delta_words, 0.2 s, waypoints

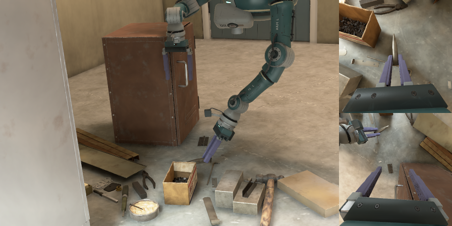R -6 521 1837, 0 100 -1, -94 1 35, 80. L 69 787 1675, -54 84 -6, -16 -3 99, 16. Camera 841, -3 34 94, 100 8 0

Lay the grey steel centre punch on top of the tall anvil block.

R right 1 L right 15 up 39 near 34 ccw 11 tipleft 5 close 15
